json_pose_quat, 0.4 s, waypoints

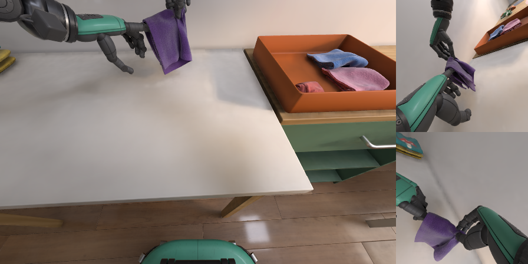R 721 57 975, 10 7 -99, 78 61 12, 4, tips 15 38 124, 23 56 126, 4 57 126, -13 49 122, -27 50 110. L 626 167 889, 26 -23 -94, -71 61 -35, 75, tips 15 -19 124, 27 -144 97, 4 -74 125, -13 -75 122, -28 -77 109. Base. Head 0 32. Camera 246 0 1084, 59 0 -81, 0 -100 0
{"right": {"position": [0.721, 0.057, 0.975], "rotation": [0.029, 0.438, 0.897, 0.053], "gripper": 0.004, "thumb": [0.015, 0.038, 0.124], "index": [0.023, 0.056, 0.126], "middle": [0.004, 0.057, 0.126], "ring": [-0.013, 0.049, 0.122], "little": [-0.027, 0.050, 0.110]}, "left": {"position": [0.626, 0.167, 0.889], "rotation": [0.071, -0.412, 0.894, -0.163], "gripper": 0.075, "thumb": [0.015, -0.019, 0.124], "index": [0.027, -0.144, 0.097], "middle": [0.004, -0.074, 0.125], "ring": [-0.013, -0.075, 0.122], "little": [-0.028, -0.077, 0.109]}, "base": [0.000, 0.000, 0.000], "head": [-0.001, 0.559]}

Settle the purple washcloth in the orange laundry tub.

{"right": {"position": [0.721, 0.057, 0.970], "rotation": [0.023, 0.434, 0.899, 0.045], "gripper": 0.000, "thumb": [0.020, 0.073, 0.106], "index": [0.019, 0.033, 0.116], "middle": [0.005, 0.046, 0.120], "little": [-0.027, 0.051, 0.110]}, "left": {"position": [0.623, 0.168, 0.893], "index": [0.027, -0.143, 0.097], "middle": [0.004, -0.075, 0.125], "little": [-0.028, -0.076, 0.109]}}
